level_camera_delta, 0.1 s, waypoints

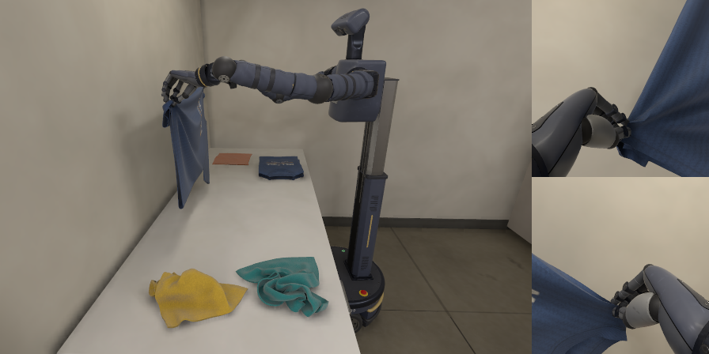R -326 135 1589, -64 77 -1, -77 -64 -2, 0, tips 11 37 125, 21 51 126, 3 52 128, -12 47 122, -27 49 109. L -307 136 993, -64 77 -2, 65 53 -55, 0, tips 18 -39 125, 22 -54 127, 2 -50 126, -13 -47 122, -28 -49 110. Base. Camera 1487, 0 38 93, 100 0 0

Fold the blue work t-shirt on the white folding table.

R508505496500501501500t510546473i497475487m503482490r500500500l499500500 L506505496500501500500t504454471i496531484m503512492r500500500 B500500500
